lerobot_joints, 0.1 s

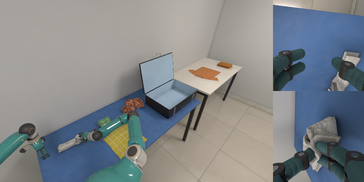R joints 103 65 -83 121 -155 53 81, 606 -66 74, 75 36 -56, -50 -25 -83, 0, tips 0 -11 145, 12 2 145, -12 3 145. L joints 136 67 -89 94 -68 91 58, 532 172 204, 1 -1 -100, 100 6 1, 40, tips 0 29 146, 12 -28 146, -12 -28 146. Torso joints 366. Base. Camera -232 22 1011, 63 -53 -56, -65 -76 -1
{"right_j1.pos": 102.8, "right_j2.pos": 64.9, "right_j3.pos": -83.2, "right_j4.pos": 120.7, "right_j5.pos": -155.1, "right_j6.pos": 53.4, "right_j7.pos": 80.6, "right_grip.pos": 0, "right_thumb_x.pos": 0.0, "right_thumb_y.pos": -11.2, "right_thumb_z.pos": 145.1, "right_index_x.pos": 11.5, "right_index_y.pos": 2.3, "right_index_z.pos": 145.4, "right_middle_x.pos": -11.5, "right_middle_y.pos": 3.3, "right_middle_z.pos": 145.5, "left_j1.pos": 136.0, "left_j2.pos": 67.3, "left_j3.pos": -89.3, "left_j4.pos": 94.0, "left_j5.pos": -67.6, "left_j6.pos": 91.1, "left_j7.pos": 58.3, "left_grip.pos": 32, "left_thumb_x.pos": 0.0, "left_thumb_y.pos": 29.2, "left_thumb_z.pos": 145.5, "left_index_x.pos": 11.5, "left_index_y.pos": -28.4, "left_index_z.pos": 146.4, "left_middle_x.pos": -11.5, "left_middle_y.pos": -28.3, "left_middle_z.pos": 146.4, "t1.pos": 366.0, "forward.pos": 0.0, "left.pos": 0.0, "turn_left.pos": 0.0}

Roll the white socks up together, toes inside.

{"right_j1.pos": 96.4, "right_j2.pos": 65.1, "right_j3.pos": -79.4, "right_j4.pos": 122.7, "right_j5.pos": -163.4, "right_j6.pos": 53.9, "right_j7.pos": 82.2, "right_grip.pos": 0, "right_thumb_x.pos": 0.0, "right_thumb_y.pos": 20.9, "right_thumb_z.pos": 124.0, "right_index_x.pos": 11.5, "right_index_y.pos": -21.0, "right_index_z.pos": 131.6, "right_middle_x.pos": -11.5, "right_middle_y.pos": -21.5, "right_middle_z.pos": 130.7, "left_j1.pos": 136.2, "left_j2.pos": 67.3, "left_j3.pos": -89.3, "left_j4.pos": 93.9, "left_j5.pos": -67.6, "left_j6.pos": 91.3, "left_j7.pos": 58.4, "left_grip.pos": 32, "left_thumb_x.pos": 0.0, "left_thumb_y.pos": 29.5, "left_thumb_z.pos": 145.4, "left_index_x.pos": 11.5, "left_index_y.pos": -28.7, "left_index_z.pos": 146.4, "left_middle_x.pos": -11.5, "left_middle_y.pos": -28.7, "left_middle_z.pos": 146.3, "t1.pos": 365.1, "forward.pos": 0.0, "left.pos": -0.1, "turn_left.pos": 0.0}
